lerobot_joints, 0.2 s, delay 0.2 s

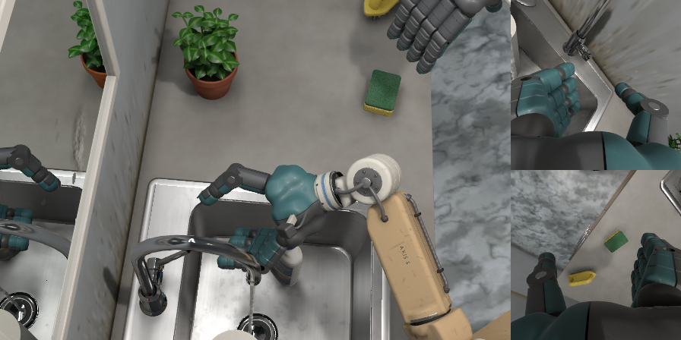R joints 78 -5 39 12 -110 -64, 667 11 223, 0 0 -100, 0 100 0, 156, tips 0 -96 181, 43 93 184, 14 93 184, -14 93 184, -43 93 184. L joints 17 19 96 -32 -85 -161, 587 523 116, 40 75 -53, 77 3 63, 74, tips 0 52 181, 43 -49 184, 14 -49 184, -14 -49 184, -43 -49 184. Torso joints 552. Camera 176 749 1249, 37 -25 -89, -52 -85 2
{"right_j1.pos": 77.8, "right_j2.pos": -4.5, "right_j3.pos": 38.7, "right_j4.pos": 11.9, "right_j5.pos": -109.9, "right_j6.pos": -64.0, "right_grip.pos": 100, "right_thumb_x.pos": 0.0, "right_thumb_y.pos": -95.8, "right_thumb_z.pos": 180.6, "right_index_x.pos": 42.7, "right_index_y.pos": 92.9, "right_index_z.pos": 183.7, "right_middle_x.pos": 14.2, "right_middle_y.pos": 92.9, "right_middle_z.pos": 183.7, "right_ring_x.pos": -14.2, "right_ring_y.pos": 92.9, "right_ring_z.pos": 183.7, "right_little_x.pos": -42.7, "right_little_y.pos": 92.9, "right_little_z.pos": 183.7, "left_j1.pos": 17.4, "left_j2.pos": 19.4, "left_j3.pos": 96.5, "left_j4.pos": -32.4, "left_j5.pos": -85.5, "left_j6.pos": -161.1, "left_grip.pos": 47, "left_thumb_x.pos": 0.0, "left_thumb_y.pos": 51.6, "left_thumb_z.pos": 180.5, "left_index_x.pos": 42.7, "left_index_y.pos": -48.5, "left_index_z.pos": 183.8, "left_middle_x.pos": 14.2, "left_middle_y.pos": -48.5, "left_middle_z.pos": 183.8, "left_ring_x.pos": -14.2, "left_ring_y.pos": -48.5, "left_ring_z.pos": 183.8, "left_little_x.pos": -42.7, "left_little_y.pos": -48.5, "left_little_z.pos": 183.8, "t1.pos": 551.8}

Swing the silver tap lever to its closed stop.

{"right_j1.pos": 77.8, "right_j2.pos": -4.5, "right_j3.pos": 38.7, "right_j4.pos": 11.9, "right_j5.pos": -109.8, "right_j6.pos": -64.0, "right_grip.pos": 100, "right_thumb_x.pos": 0.0, "right_thumb_y.pos": -95.8, "right_thumb_z.pos": 180.6, "right_index_x.pos": 42.7, "right_index_y.pos": 92.8, "right_index_z.pos": 183.7, "right_middle_x.pos": 14.2, "right_middle_y.pos": 92.8, "right_middle_z.pos": 183.7, "right_ring_x.pos": -14.2, "right_ring_y.pos": 92.8, "right_ring_z.pos": 183.7, "right_little_x.pos": -42.7, "right_little_y.pos": 92.8, "right_little_z.pos": 183.7, "left_j1.pos": 17.4, "left_j2.pos": 19.2, "left_j3.pos": 96.1, "left_j4.pos": -32.6, "left_j5.pos": -85.4, "left_j6.pos": -161.0, "left_grip.pos": 47, "left_thumb_x.pos": 0.0, "left_thumb_y.pos": 51.2, "left_thumb_z.pos": 180.6, "left_index_x.pos": 42.7, "left_index_y.pos": -48.5, "left_index_z.pos": 183.9, "left_middle_x.pos": 14.2, "left_middle_y.pos": -48.5, "left_middle_z.pos": 183.9, "left_ring_x.pos": -14.2, "left_ring_y.pos": -48.5, "left_ring_z.pos": 183.9, "left_little_x.pos": -42.7, "left_little_y.pos": -48.5, "left_little_z.pos": 183.9, "t1.pos": 551.8}
